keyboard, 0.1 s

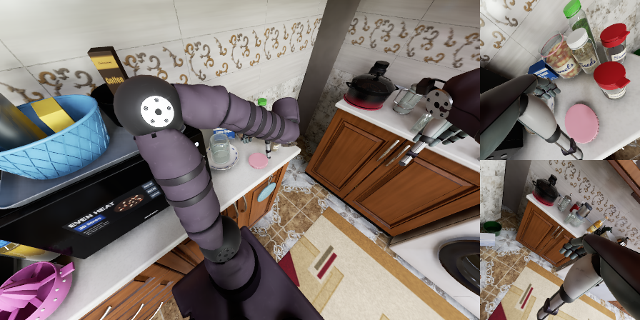R 458 298 294, 0 100 0, 77 0 64, 114, tips 15 -24 137, 21 109 141, 4 109 141, -13 110 136, -28 111 118. L 89 507 503, -1 100 -9, 58 -6 -81, 114, tips 15 24 137, 21 -109 141, 4 -109 140, -13 -110 136, -28 -111 118. Camera 595, 1 76 65, 100 -1 0

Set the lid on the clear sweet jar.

L> d1 f1 i1 q1
